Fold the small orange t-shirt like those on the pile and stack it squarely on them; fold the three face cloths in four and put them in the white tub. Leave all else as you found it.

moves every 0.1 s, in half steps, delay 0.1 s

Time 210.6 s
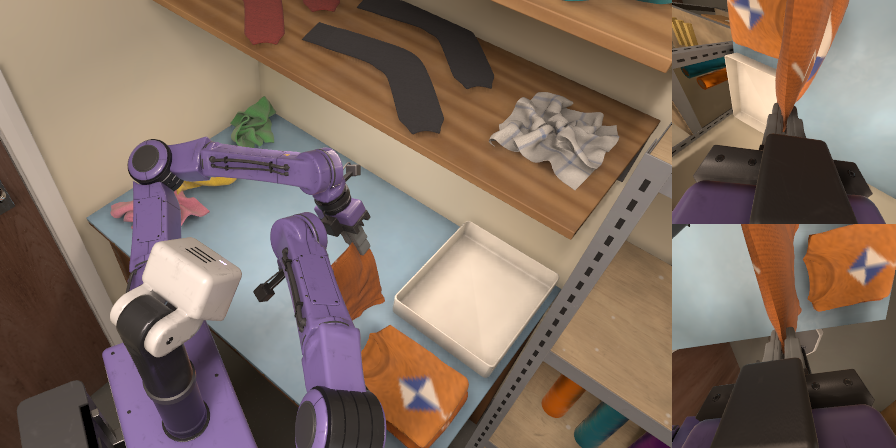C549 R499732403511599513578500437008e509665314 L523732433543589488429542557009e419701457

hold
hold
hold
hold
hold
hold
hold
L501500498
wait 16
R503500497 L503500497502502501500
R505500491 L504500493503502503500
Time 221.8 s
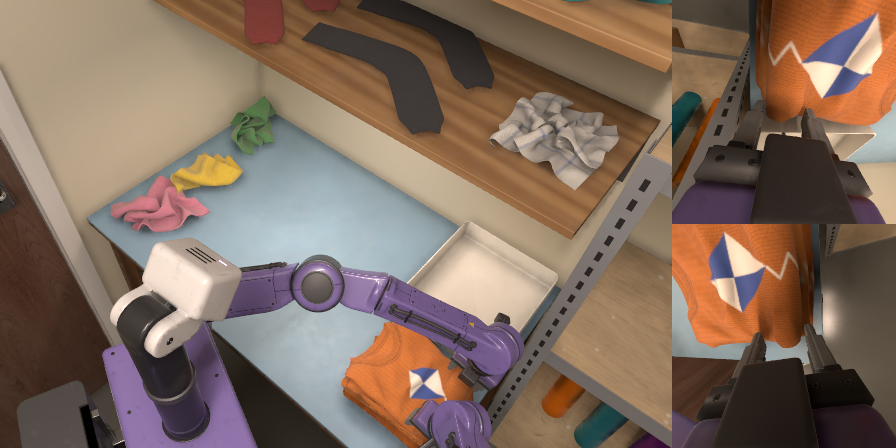C549 R556777356490595530574527439057e549689264 L581777386500597522424485563060e502710397

R512494489496500494503 L508496488494500494500
R509496491 L507498492496500494500
R506498494497500497500 L504498495
L503498497499500497500
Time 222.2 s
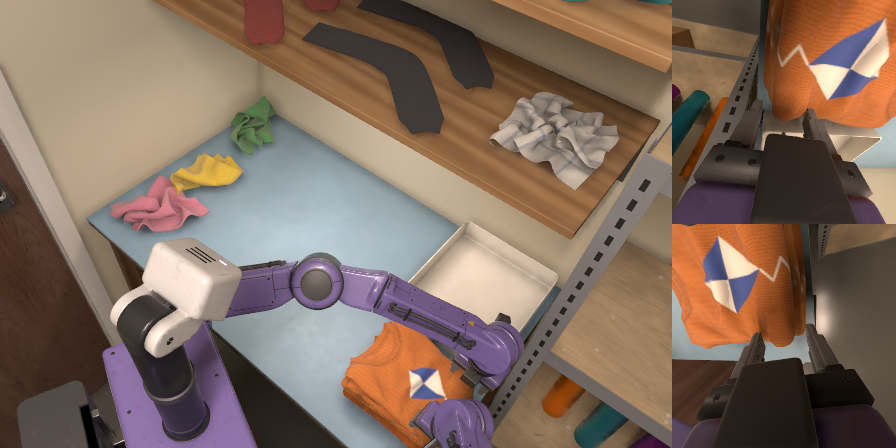C549 R558776354493596528575524438060e548688264 L582777384503598520423489563060e501709398

hold
hold
L500500500
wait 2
R500494500 L498494499498500499500e499500510
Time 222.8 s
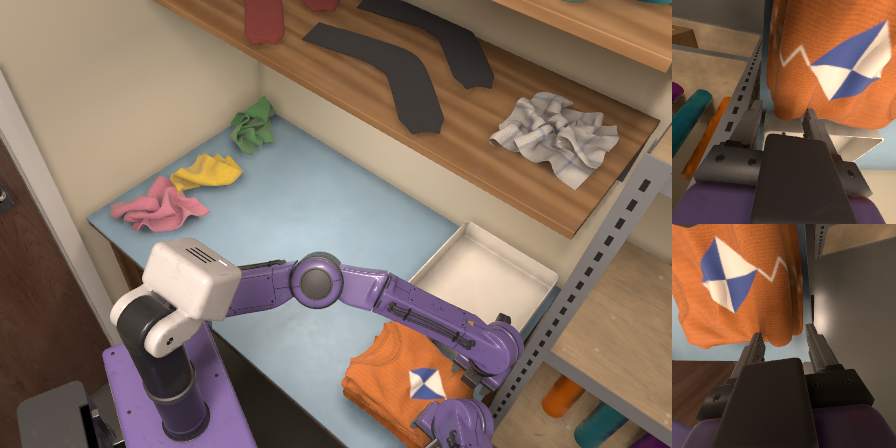C549 R558776354494596527575522438060e548688264 L583777384503598519423490563060e501709398

R498488499499500497500 L498488499
R496474499497500495500 L496474499499500497500
R494462498496500492500 L492460499497500497500
R492448497494500492500 L487446500497500495500
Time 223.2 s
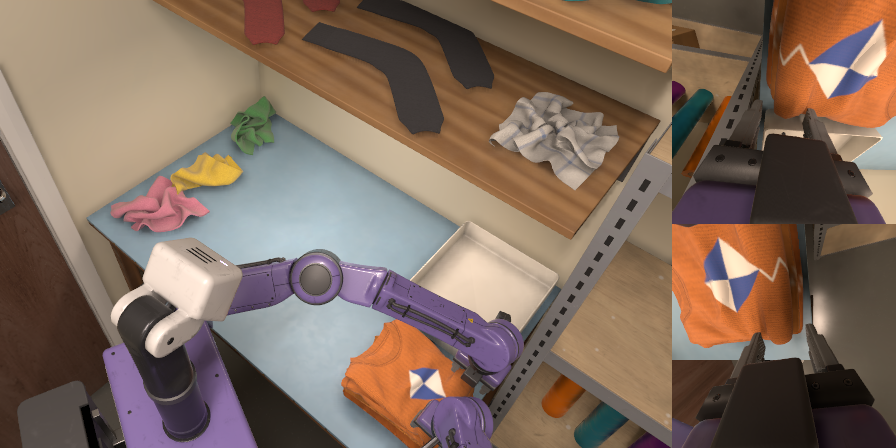C549 R558773354495596526575520438060e546686264 L582773384504598518423492564060e501707399

R491442497493500489500 L482440503496500494500
R483438501491498491500e475464506 L477438505495494496500
R477440505489494490500e477464513 L471440511492488497500
R466440514486490491500e477464524 L459442520492482497500
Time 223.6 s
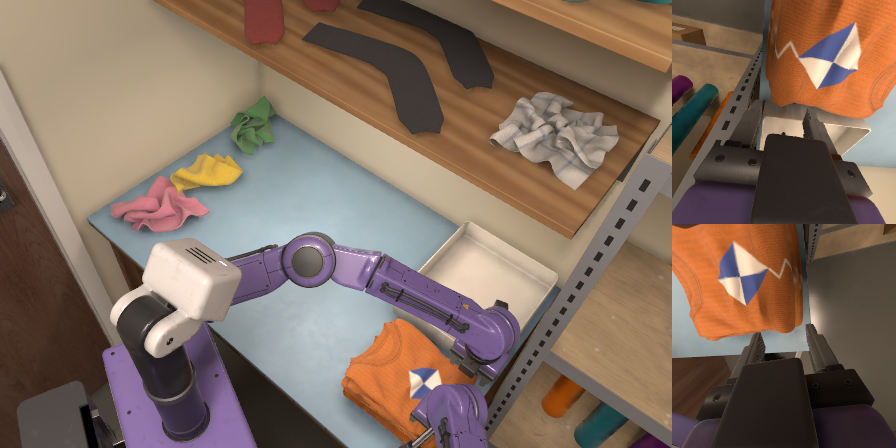C549 R556764354500598522577514438060e542680264 L579764385507598516422495562060e497699404

R454442523485488493500 L447444531492478499500
R438444534485486493500 L432446545492476499500
R427446543487486494500 L421448554491474501500
R421450547487486494500 L415454558491476501500e428446577
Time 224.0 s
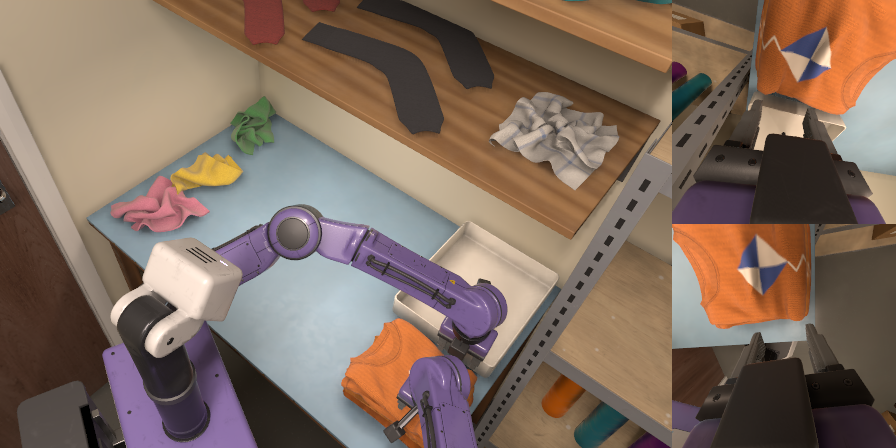C549 R548755358503599515581506442060e538674271 L570756390506599513415499552060e489688413

R422458545489488494500 L417462559493478502500
R437468538491492497500 L431472549496484501500
R453478528494494498500 L450482536496488501500
L470490520
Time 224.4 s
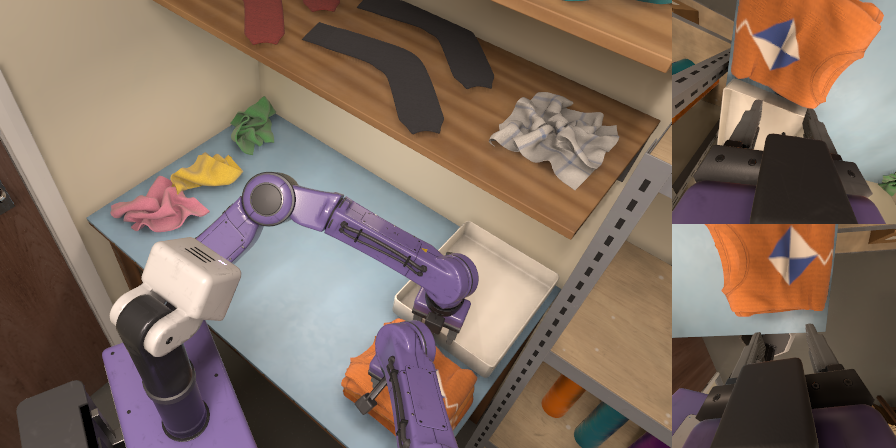C549 R537749364506599509585500447060e532668279 L558750398506599510410501543060e478682423

hold
hold
R497500501500500500500
hold
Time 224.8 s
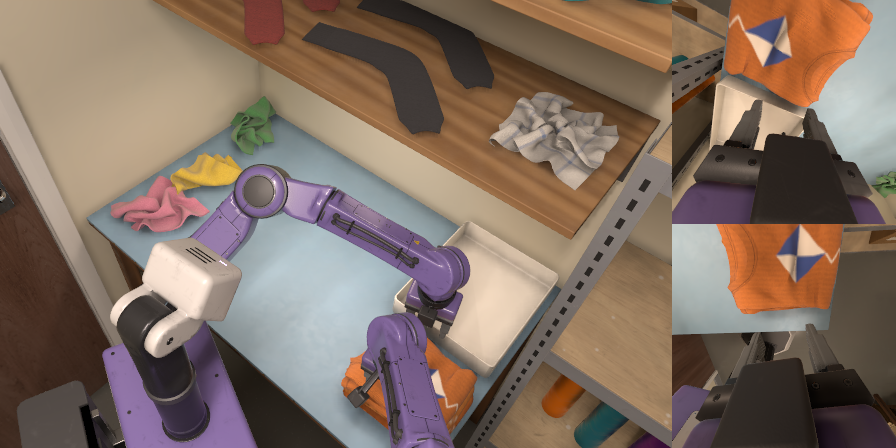C549 R535749365506599509585500447060e532668280 L557750399505599509409501542060e477681425

hold
R501500498500498500500 L497500503499496502500
R506500494498496499500 L492500504499492502500
R511500485497492501500 L485498508497482501500
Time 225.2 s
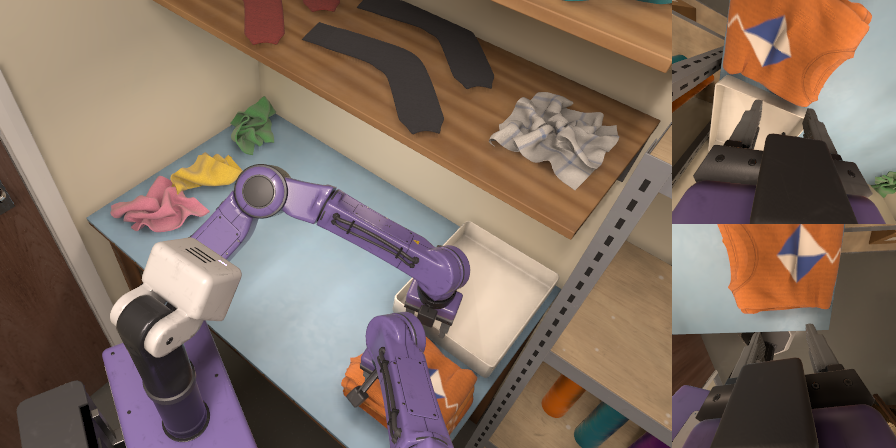C549 R535749365506599509585500448060e532668280 L556750400504600509409500540060e477681425

R516500478496488501500 L477496511497474501500
R522502467495484503500e520518471 L466494518496464501500
R526502460495482503500e522520465 L458494524494458500500
R530504455495480503500e524522460 L453494526494454500500
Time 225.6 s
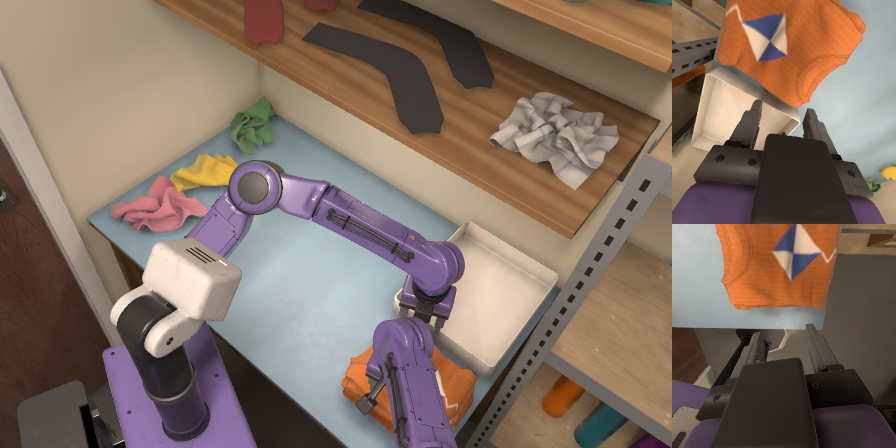C549 R538749361504600507589500454060e534670276 L552749402503600507403501525060e473679426

R531504451493480502500e520522458 L450496530493454502500
R532506448493478502500 L447496533493454502500
R535506444492478504500 L444498536493454502500
R537506441492478504500 L443496538493452502500
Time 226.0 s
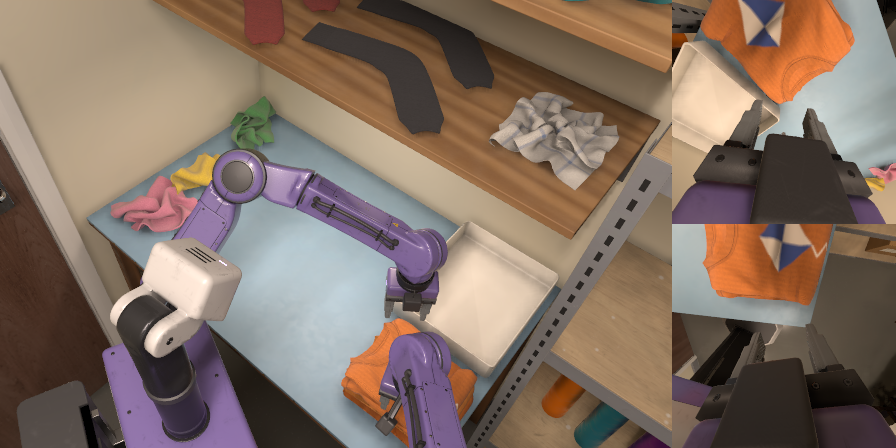C549 R544749353502600504594500465060e537674269 L544749407501600504400501500060e465675430

R539508439492478504500 L442498540493452502500e444488528
R540508437493478502500 L441498544495452503500
R541508436494474500500 L440500545495452503500
R542510432496470501500 L437500549497452501500
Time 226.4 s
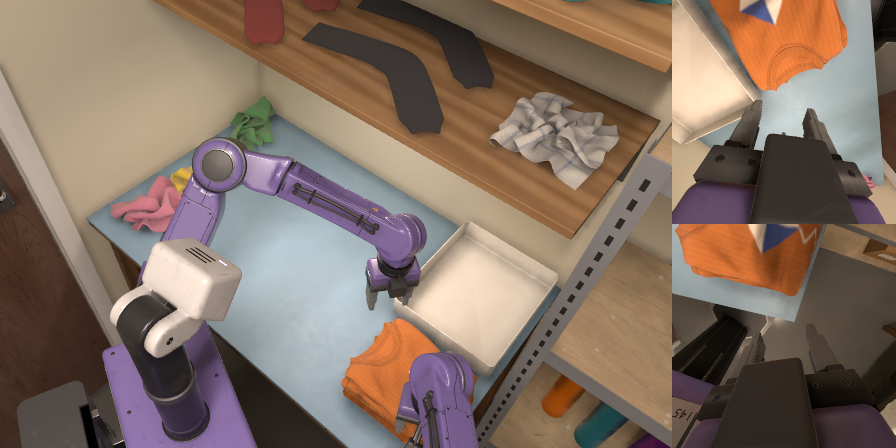C549 R550751343500600501597500477060e539678262 L535748414500600501404500474060e456673434

R545510429498466499500e510546434 L434502552499452502500
R549512424498464499500e507552429 L431502555500452500500
R550514420498464499500e503556427 L428504556500454500500
R547514423498466499500 L430504557500456500500
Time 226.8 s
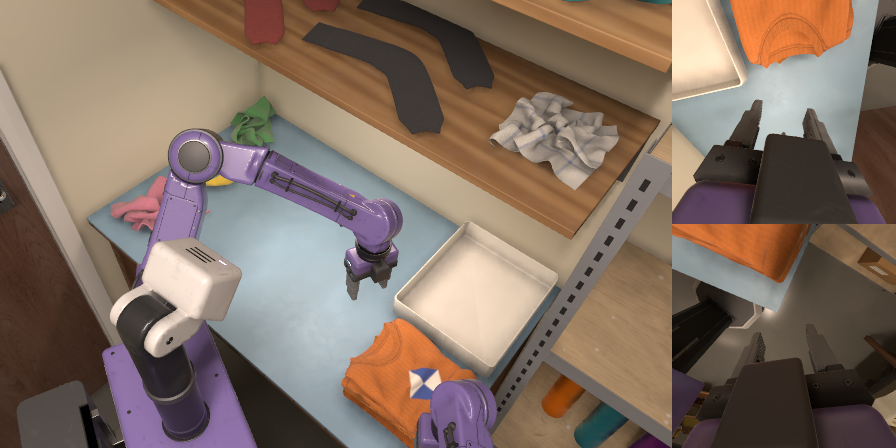C549 R557752332500600500600500496060e540685250 L524749422500600500414500450060e444672437

R542512430498468499500 L436504552499460502500
R534510444498476499500 L448504542501470503500
R527508458498482499500 L463504530501480503500
L479502518501488503500
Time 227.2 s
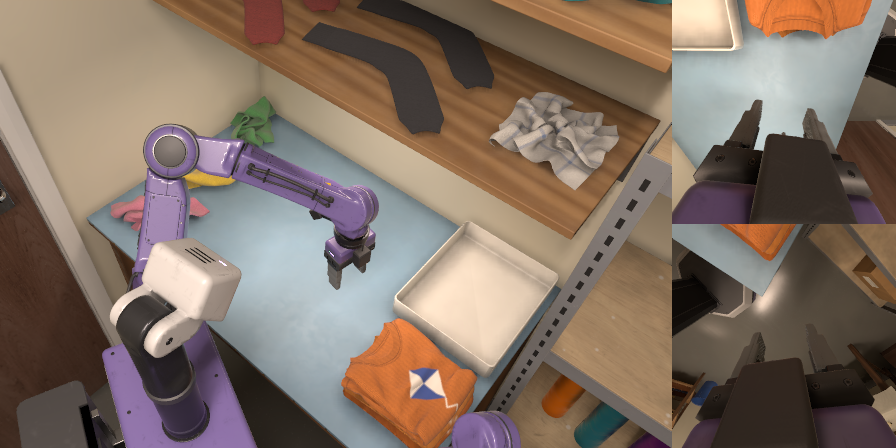C549 R563754322500600500599500511060e539692242 L515749429500600500424500435060e435672438

hold
hold
R501500498500500500500
hold
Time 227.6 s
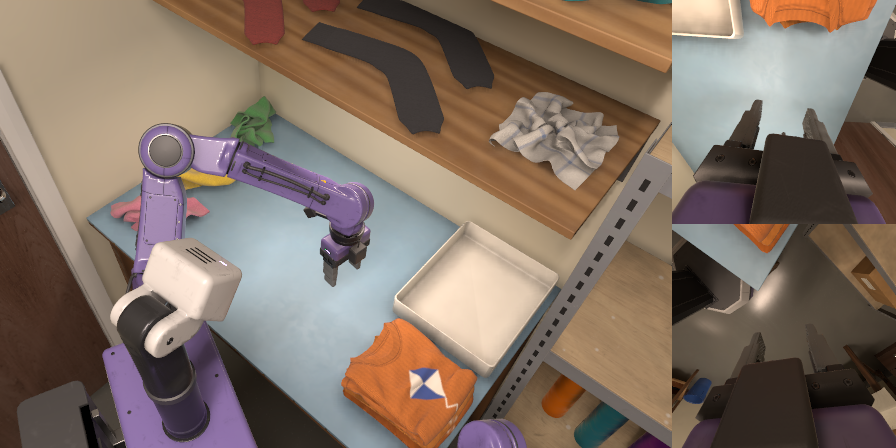C549 R564754321500600500599500513060e539692241 L514750430499600500426499432060e434672438

hold
R500500500 L498500499
B492500499
B478500499
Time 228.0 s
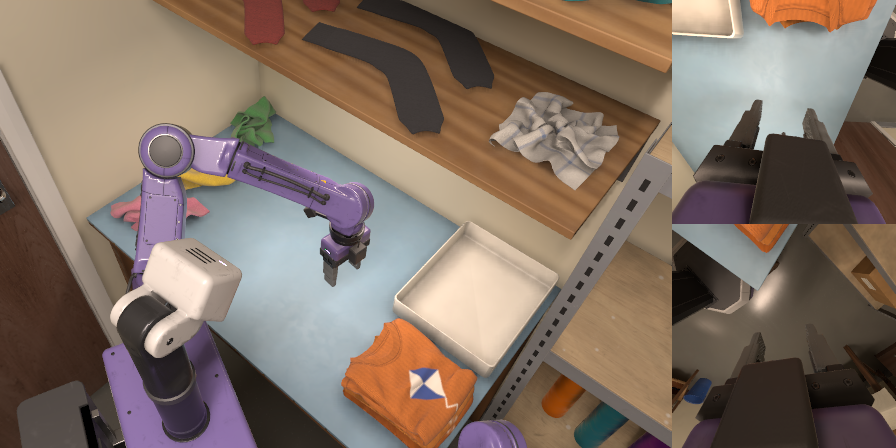C549 R564755321500600500599500512060e538692241 L514750430499600500426499433060e433671437

B463500500
B452500501
B445500500
B441500500
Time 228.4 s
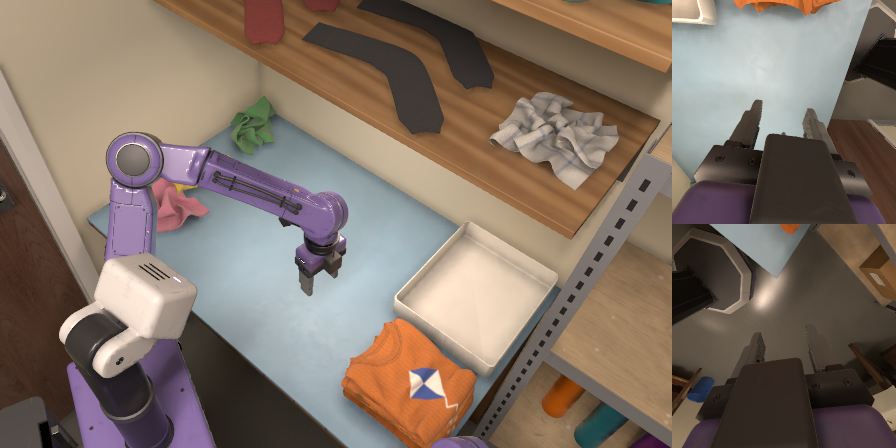C549 R546754312500600500599500512060e521692232 L496749421499600500426500433060e416671429

B443500500
B449500500
B460500500
B474500500
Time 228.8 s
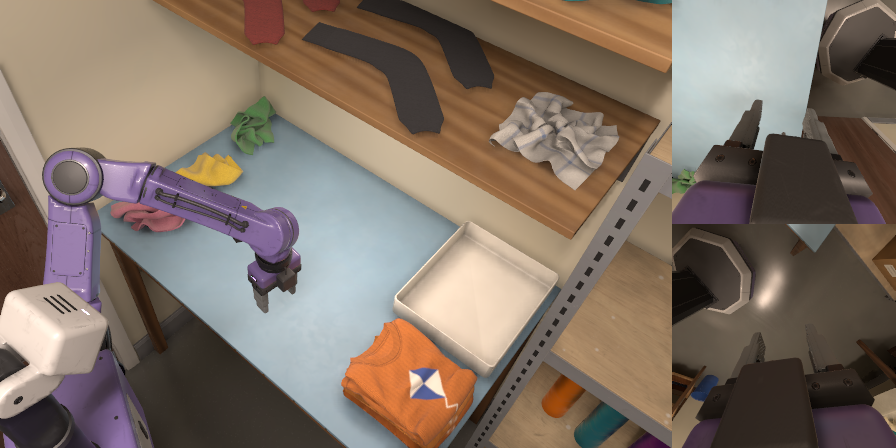C549 R526754301500600500599500512060e502692222 L476749411500600500426500433060e397672419

B489500501
B499500504
B503500512
B505500522
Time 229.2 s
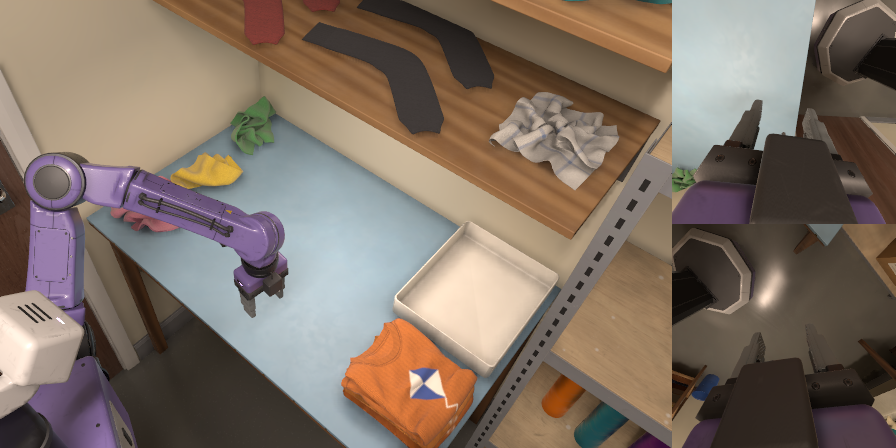C549 R526755302500600500599500514060e501693222 L474750411499600500427499431060e393672418

R497498501 B506500531
R497498503 B508500539
L499500502 B510500546
B512500554
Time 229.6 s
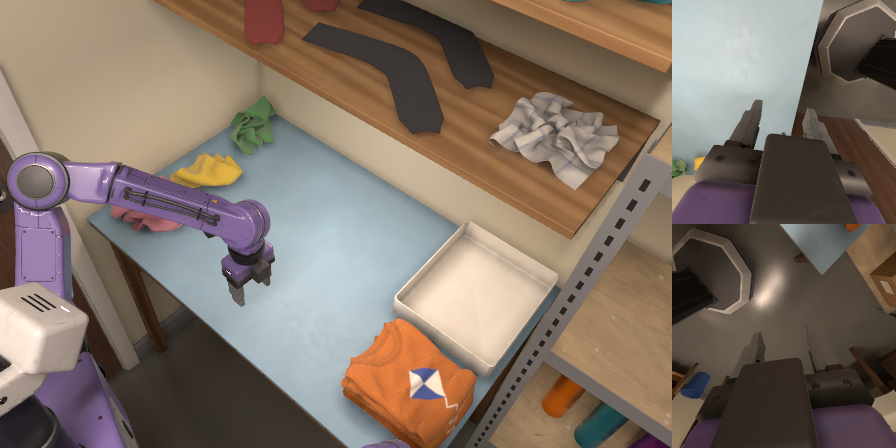C549 R528754318500600500597500525060e513692235 L464749419499600500435500424060e384671418

R501500503 B513501561
L497500501 B514501567
B514501571
R499500502 B515501575
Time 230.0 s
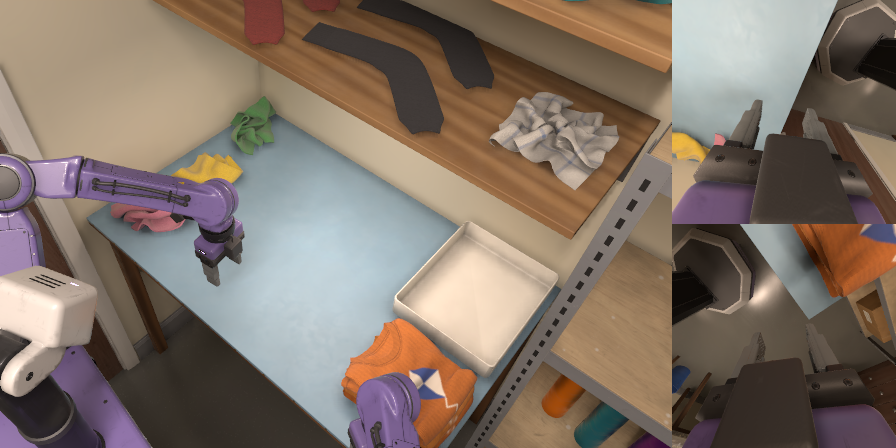C549 R528754345500600500590500543060e529692261 L446749432499600500451499413060e368672415

L497500501 B517501579
R499500502500498500500 B518501582
B517501584
B517502585
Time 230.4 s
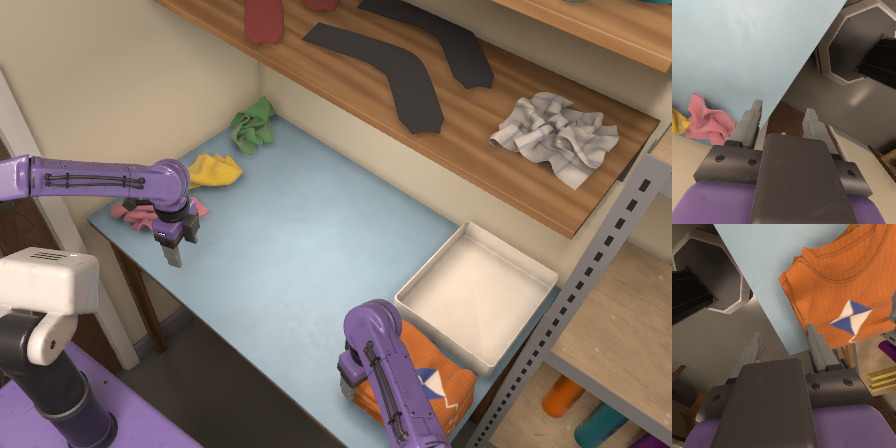C549 R521755378500600500577500564060e542692297 L421750443499600500473499404060e348672407

B517502584
B517501582
B517501579
B517501577
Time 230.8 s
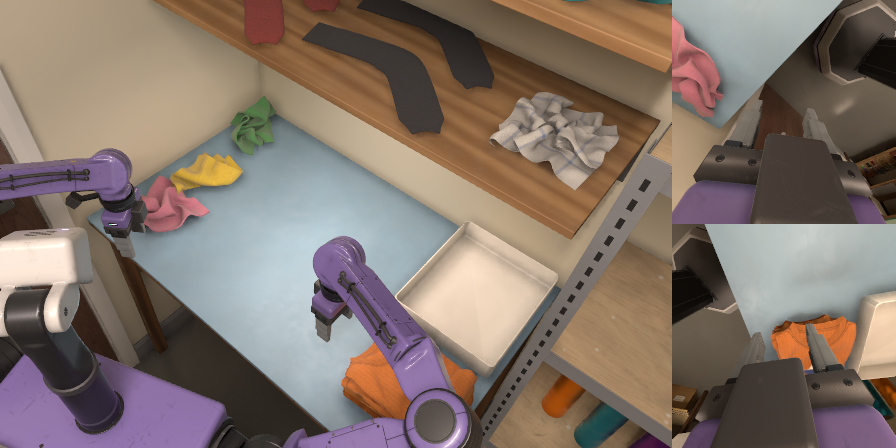C549 R507755408500600500559500581060e547692335 L393749447499600499497499400060e332672394

B515501573
L500500500 B514501568
B513501562
B512501555
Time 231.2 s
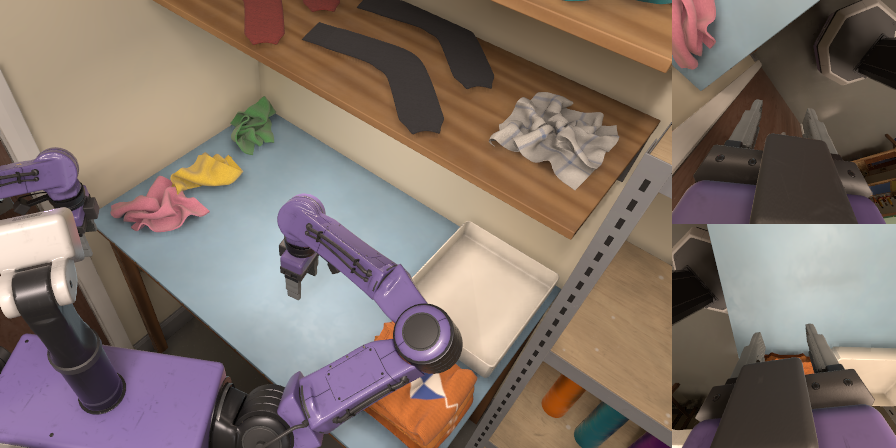C549 R489754430500600500541500591060e543692367 L369749445500600499518499402060e320672381

R503500499 B510501547
B508501540
B506501532
L503498499 B505501523
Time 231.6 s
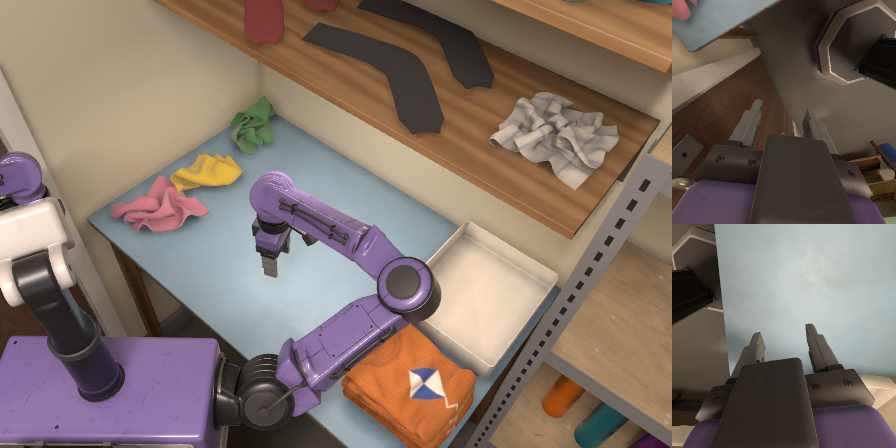C549 R476755442500600500530500596060e538692385 L356750442500600499530499405060e315672372

B503500514
R503500499500502500500 L504500501 B502500505
B502500495
B506500483
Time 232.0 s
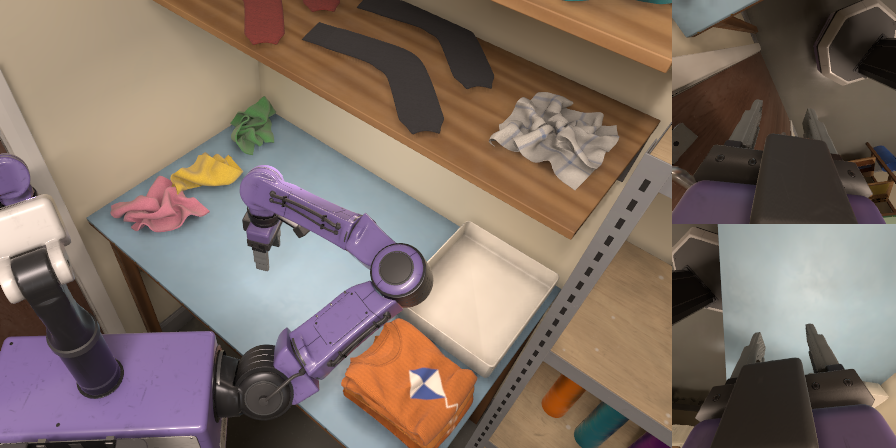C549 R474754444500600500528500596060e537692389 L354749441500600499532499405060e314672371

B510500469
R504502501 L503500503 B514500457
B517500446
L504500501 B521499437
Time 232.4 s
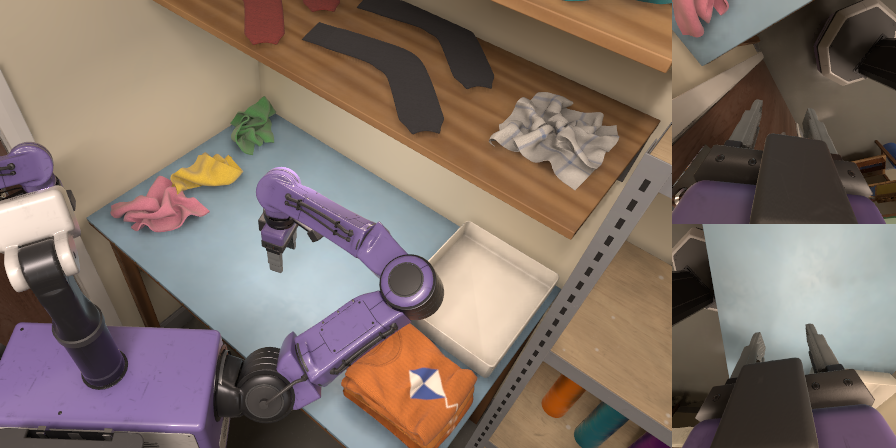C549 R486754442500600500539500592060e542692380 L366750454500600499521499402060e319671389

R503500499 L504500501 B523499429
B525499425
B526498421
B526498418
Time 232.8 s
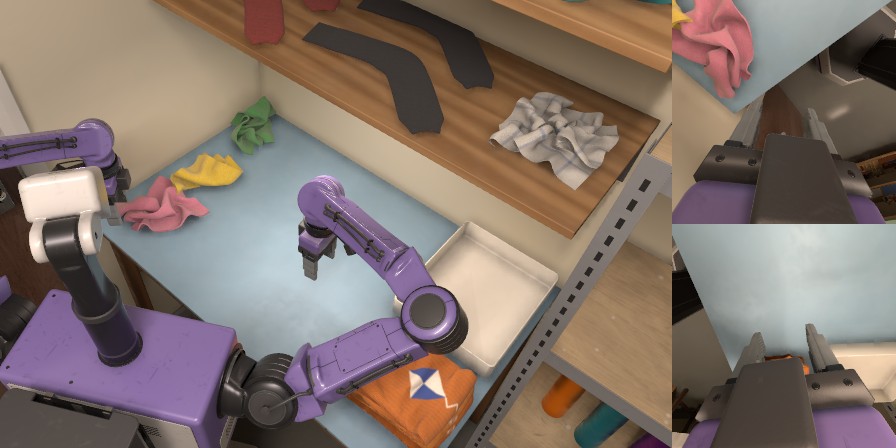C549 R508754436500600500558500582060e549692364 L393750473499600499500499400060e334671419

R503500499 B526498420
B525498424
B524498428
B521499436
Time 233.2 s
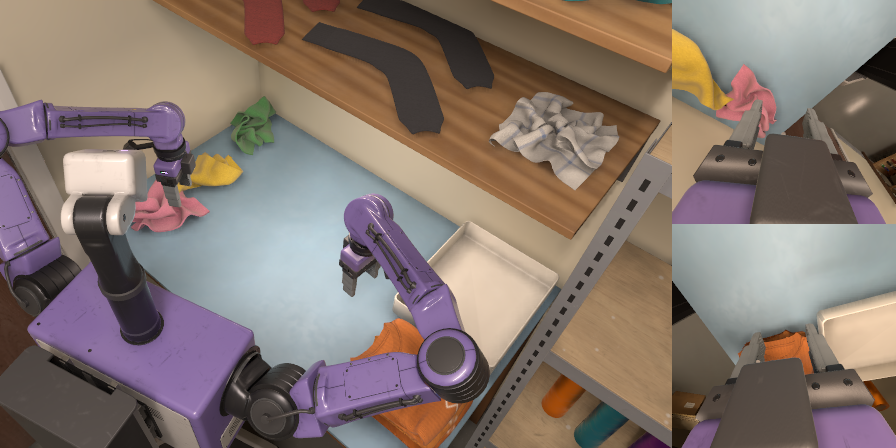C549 R529755424500600500575500567060e553693345 L426750486499600500477499403060e355671447

B518499446
B515499455
R496498499 L496498499 B511499467
R497500501 B507500481
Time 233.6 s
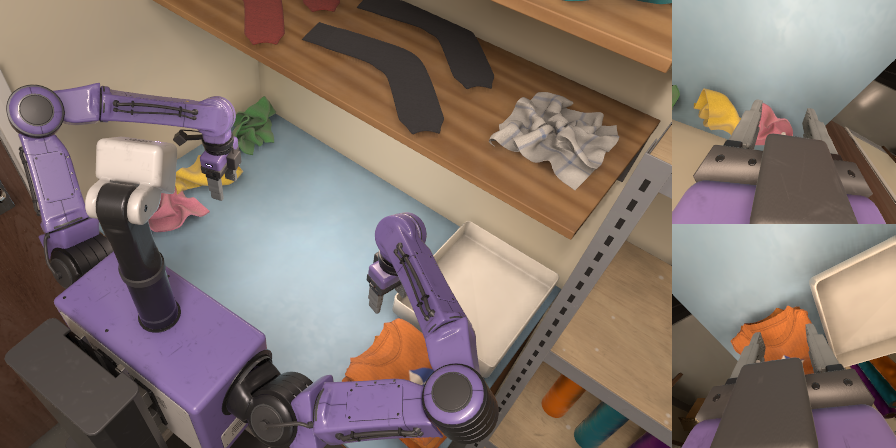C549 R540755415500600500583500556060e553693333 L447750491499600500464499407060e372671462

hold
R495498503 L494500500
hold
hold
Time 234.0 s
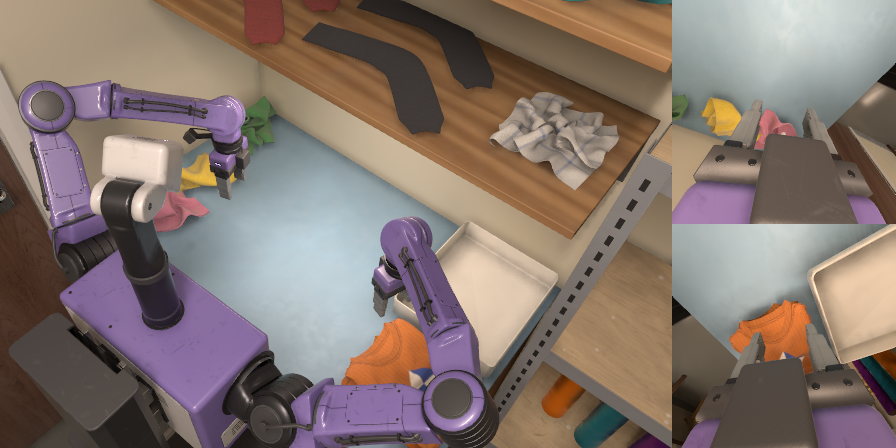C549 R541754415500600500584500555060e553692332 L448750491499600500463499407060e373671463

hold
hold
L497500501500504500500
L495500503500508500500
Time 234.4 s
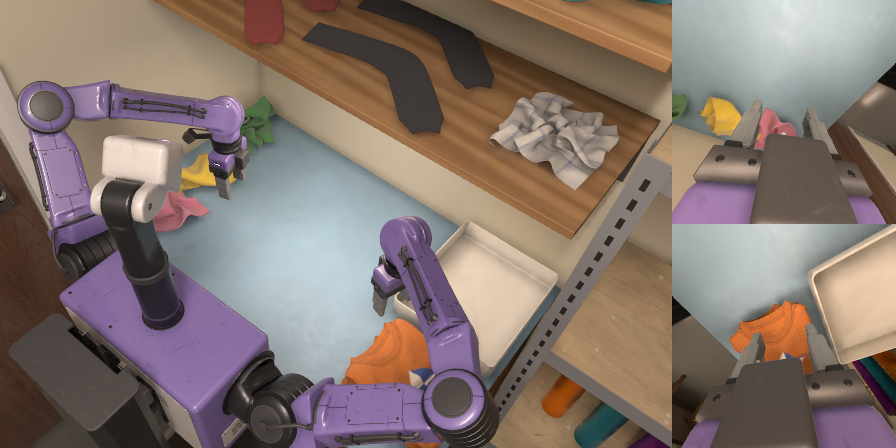C549 R541754415500600500584500555060e553692332 L448750491499600500463499407060e372672463

L492502506500516500500
L491504509500526500497
L485508512500534500500
L483510513500540500500
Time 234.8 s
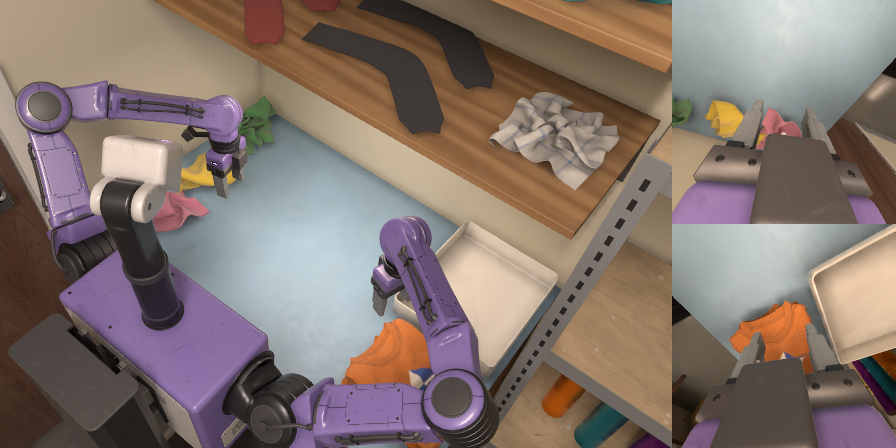C549 R541754415500600500584500555060e553692332 L446750492499600500452499412057e370673464

L480512515500544500500
L480514516500546500500
R501500498 L480516516500546500500
L477518518500548500496
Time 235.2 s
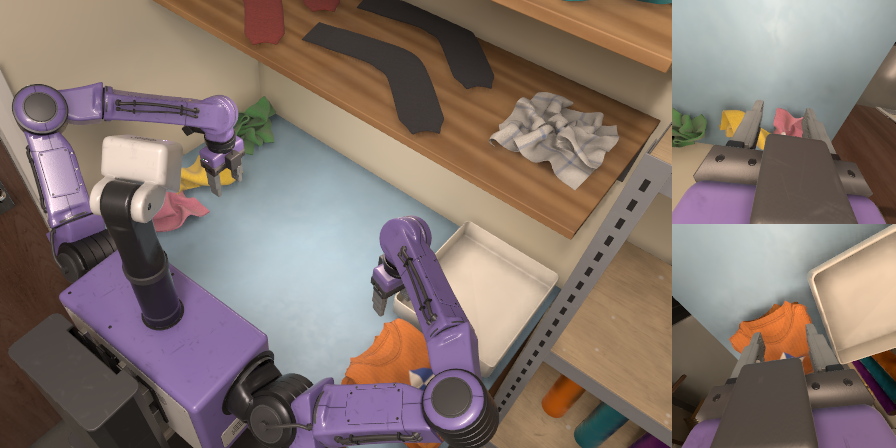C549 R541754415500600500584500555060e553692332 L443752495499600500433499426057e367678467

L477520518500548500500
L477522518500546500500e470542520
L475524517500546500500
R499500502 L475526517500546500497
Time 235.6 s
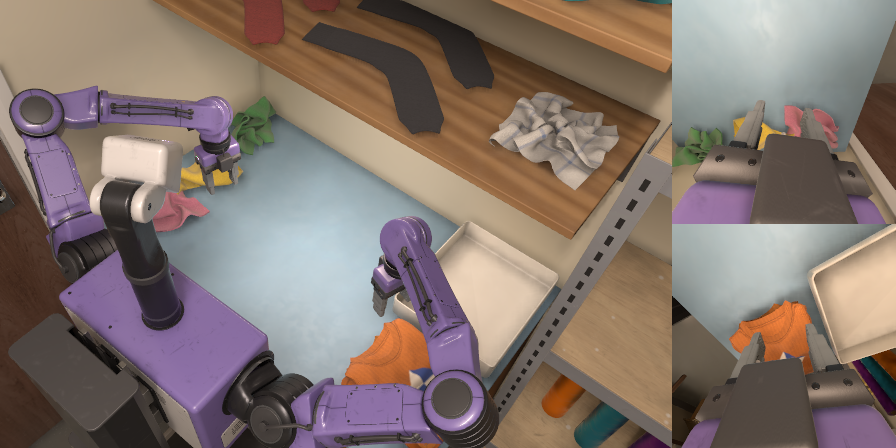C549 R541754415500600500584500555060e553692332 L439756497499600500416499446053e362684470

L473526516500546500500
L473528516500546500500
L473530516500546500500
L475530519500546500500
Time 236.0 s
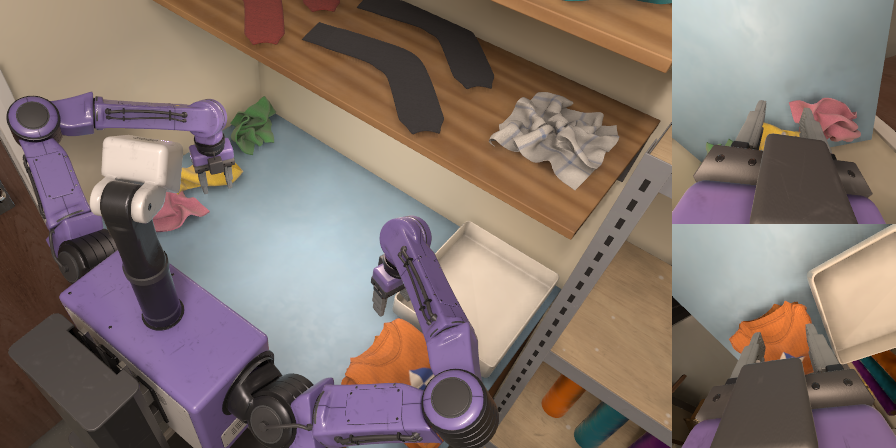C549 R541754415500600500584500555060e553692332 L435760500500600500405500468050e358690472

L475532519500546500500
L475532519500546500496
L473532518500546500500
L473532518500546500495
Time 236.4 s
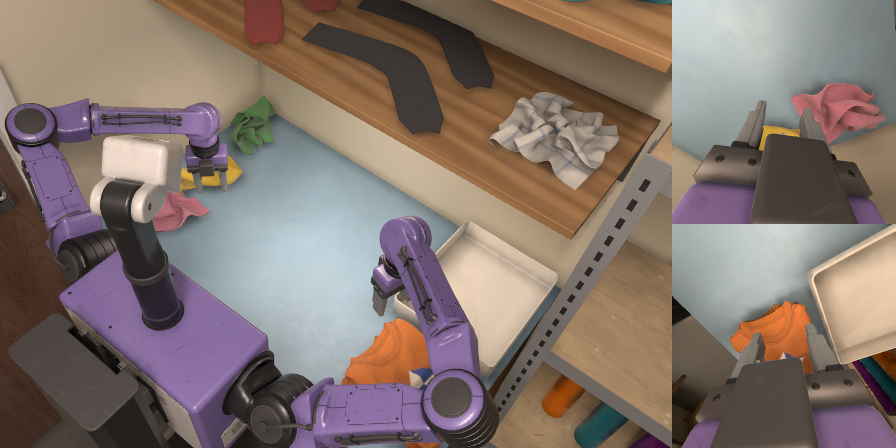C549 R541754415500600500584500555060e553692332 L431765503500600500400500493046e354696473

L471534518500546500500
L471534518501546498500
L468538519501546498500
L466544520500546500497
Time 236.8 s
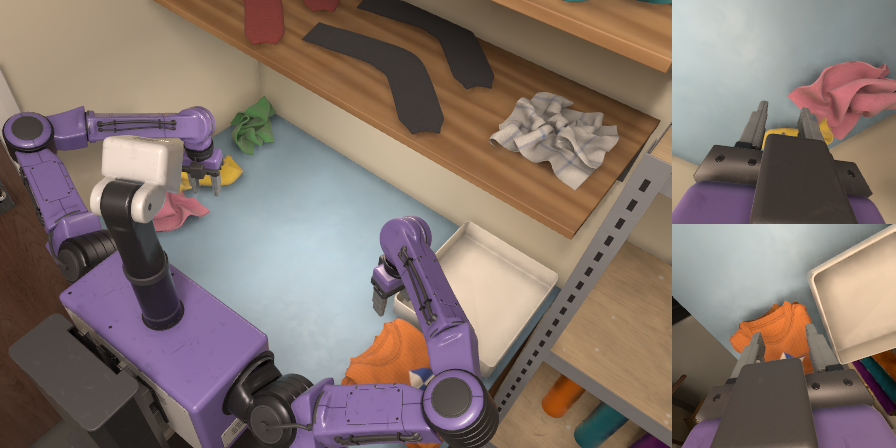C549 R541755415500600500584500555060e553692332 L427770506500600500402500518045e350703474

L463548523502548501500
L460552525502548501500
L463554523502546501500
L466554520500546500500
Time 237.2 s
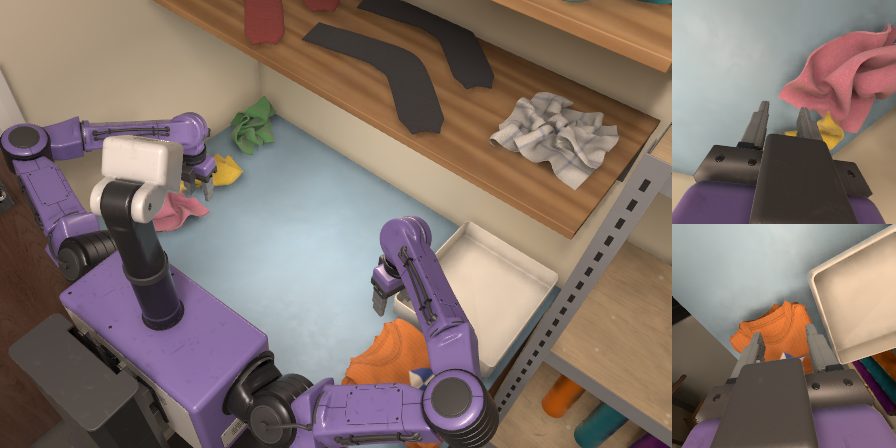C549 R541754415500600500584500555060e553692332 L421778509500600500410500543042e346710473

L473552516500544500500
L482548511500540500500
L489540507500528500500
L495532503
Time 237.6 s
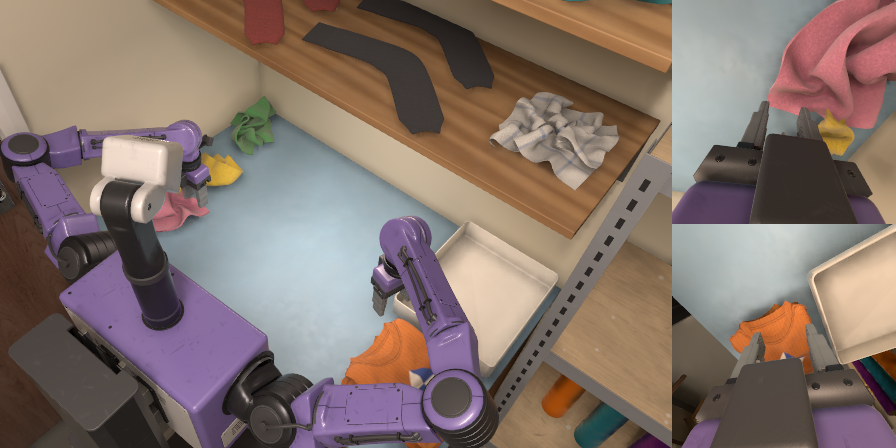C549 R541754415500600500584500555060e553692332 L417786512500600500421500562042e345714473

L497522501
L498514499
hold
hold
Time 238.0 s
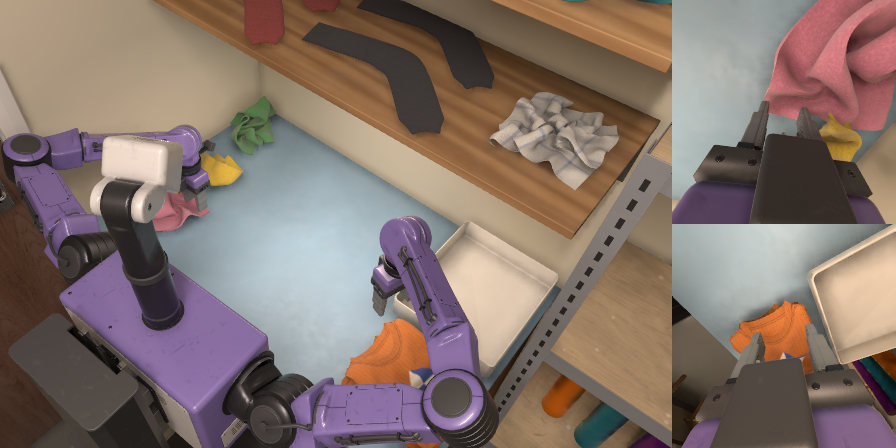C549 R541754415500600500584500555060e553692332 L417789512500600500423500564042e345715473

hold
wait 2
L502500501e504476499
Le513454500
Le523430499
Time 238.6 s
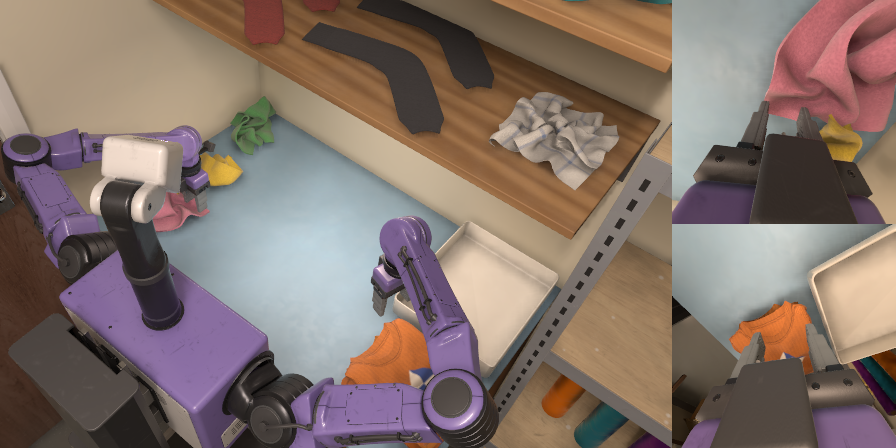C549 R541754415500600500584500555060e553692332 L417789512500600500423500564042e346712473

Le530420498
L498498499e540410494
Le549406493
Le558404490
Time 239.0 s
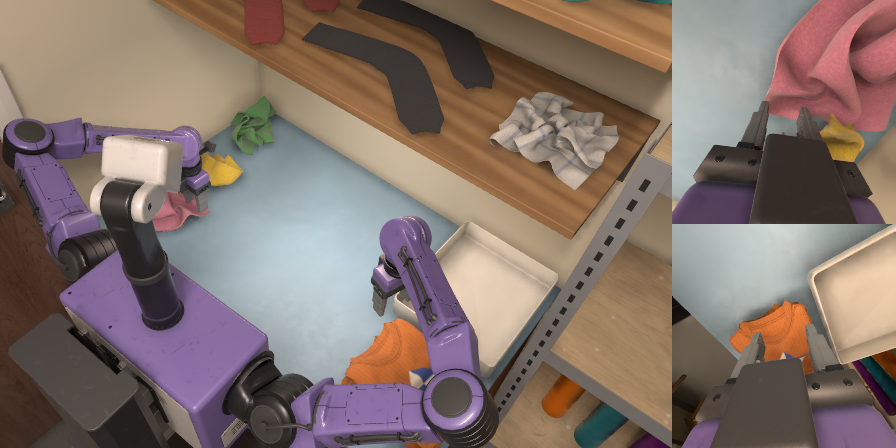C549 R541755415500600500584500555060e553692332 L417789511500600500423500564042e351699473

Le558416490
hold
hold
hold
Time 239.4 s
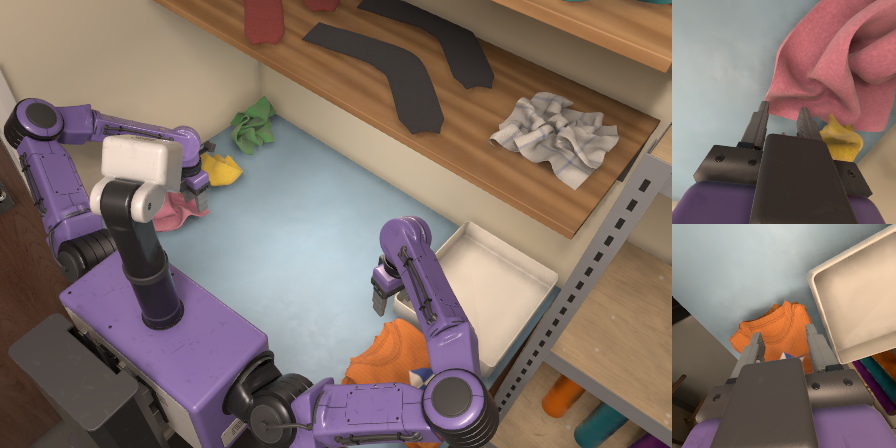C549 R541755415500600500584500555060e553692333 L417789511500600500423500564042e358689472

hold
hold
L500500500
hold
R501500498 L502502501
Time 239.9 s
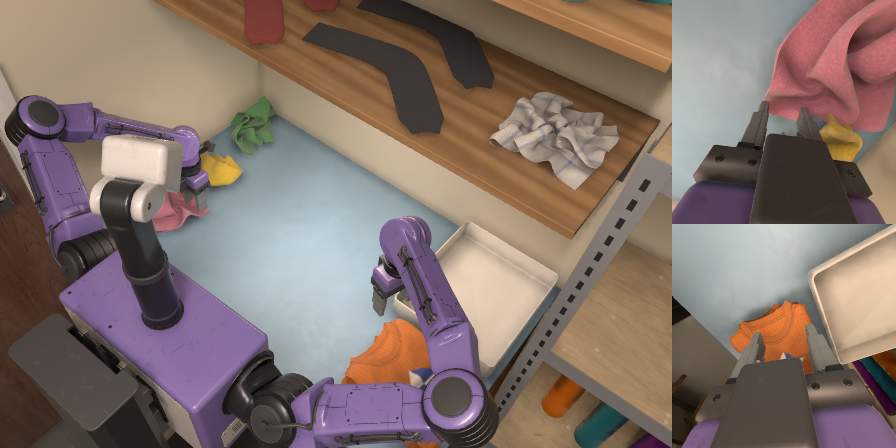C549 R541755415500600500584500555060e553692333 L417789512500600500423500564042e359689472

L502506501
L504512499
L504516499500502500500
R499500502 L503518499
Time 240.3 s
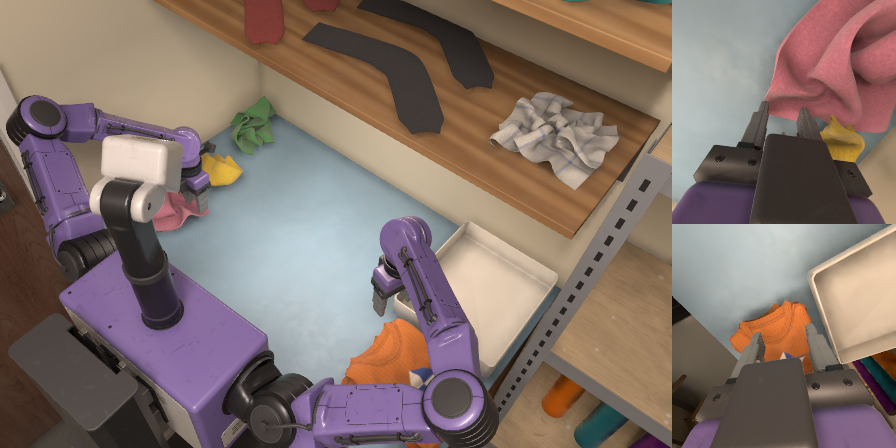C549 R541755415500600500584500555060e553692332 L418790512500600500423500564042e359689472

L503516499
L503512499
L502508501502500501497
L500504500
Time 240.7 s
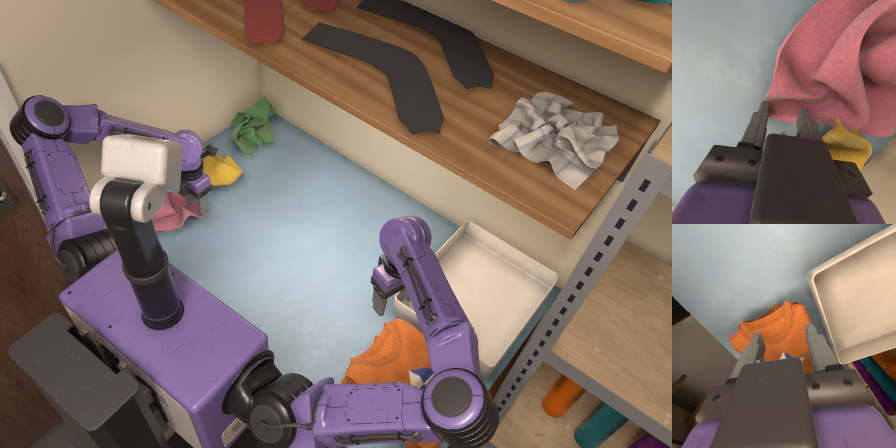C549 R541755415500600500584500555060e553692333 L418793512500600500423500564039e360690473

hold
hold
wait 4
L500502500
L500506500
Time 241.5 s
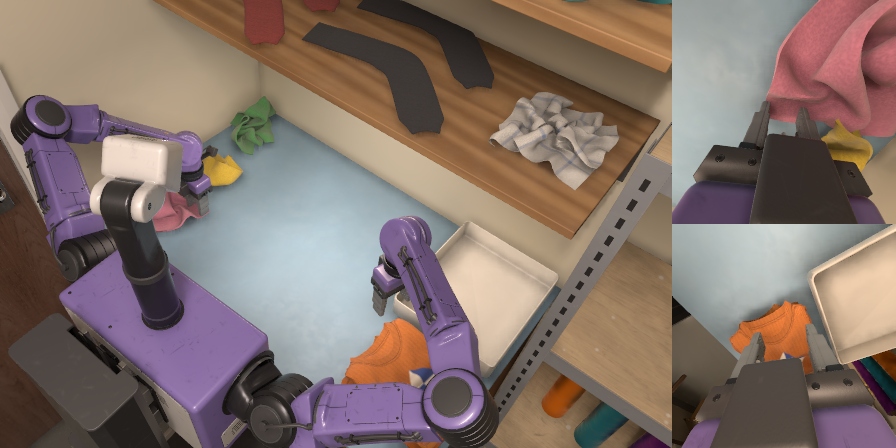C549 R541755415500600500584500555060e553692333 L418793511500600501423499564039e361690473

L500508500
L500508500
L500506500
L500506500
R500500500
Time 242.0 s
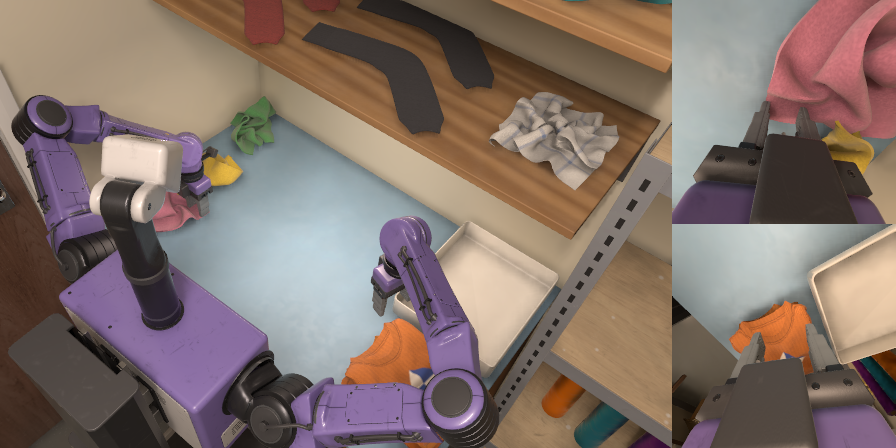C549 R541755415500600500584500555060e553692333 L418794511499600501423499564039e361690474

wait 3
R500500500
hold
hold
L500504500498500499495
L499504502
L497506503500500500495
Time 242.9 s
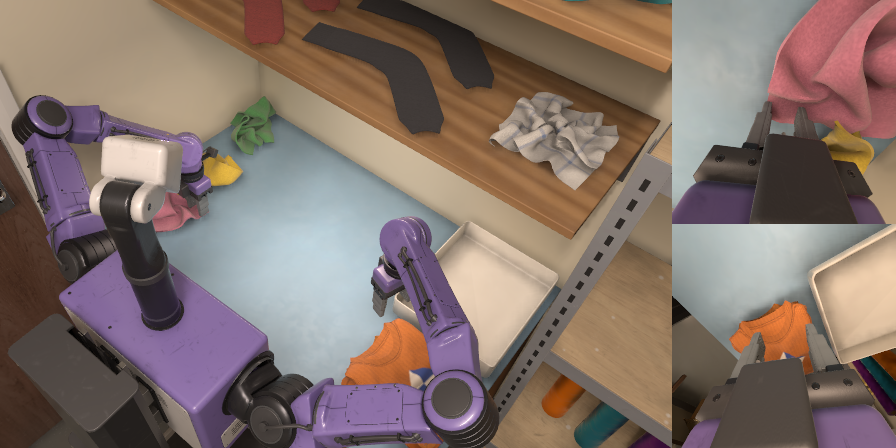C549 R541755415500600500584500555060e553692332 L418794511500600500423499564034e361690474

L494506504
L492506506500500500495
L491506508
L491504508500500500495
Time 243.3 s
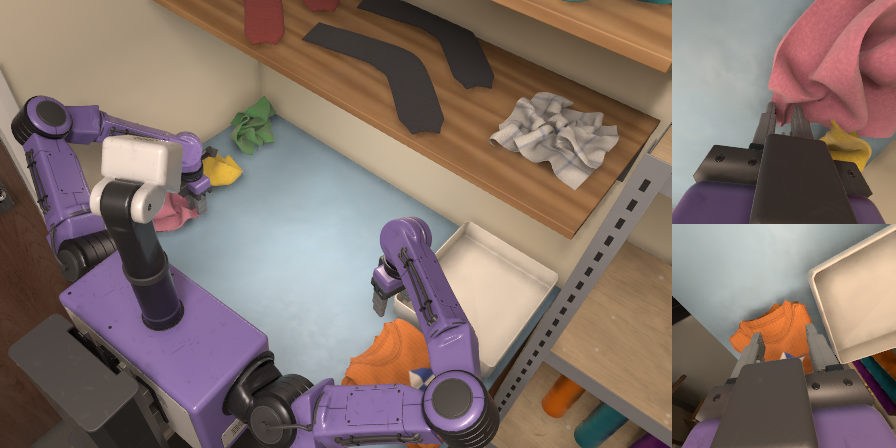C549 R541755415500600500584500555060e553692332 L417794512500600500424499564024e360690474

L491506508
L492506506500500500495
L492506506
L492506506500500500495
